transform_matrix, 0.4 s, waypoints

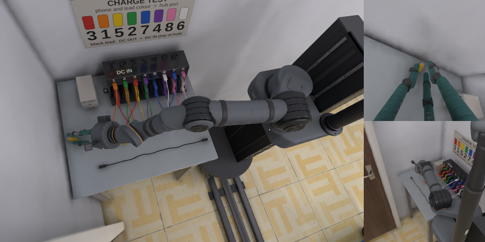R 842 -93 37, 74 -34 -58, 53 -25 81, 29. Base. Camera 678 267 960, -27 -32 -91, -94 30 17
matrix: 0.423 0.528 0.737 0.842 0.906 -0.247 -0.344 -0.093 0.000 0.813 -0.583 0.037; gripper: 0.029
base: 0.000 0.000 0.000

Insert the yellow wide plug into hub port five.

matrix: 0.425 0.519 0.742 0.840 0.905 -0.243 -0.348 -0.089 0.000 0.820 -0.573 0.037
